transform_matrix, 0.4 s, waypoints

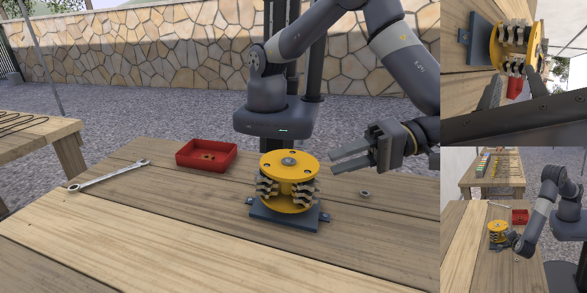R 453 253 928, 35 -87 -34, 41 -18 90, 40. Base. Camera 947 231 1210, -80 -39 -46, -41 91 -7
matrix: 0.842 0.405 0.355 0.453 0.455 -0.184 -0.871 0.253 -0.288 0.895 -0.340 0.928; gripper: 0.040
base: 0.000 0.000 0.000

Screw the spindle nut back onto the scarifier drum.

matrix: 0.683 0.712 0.164 0.436 0.580 -0.392 -0.714 0.275 -0.444 0.582 -0.681 0.909
base: 0.000 0.000 -0.001
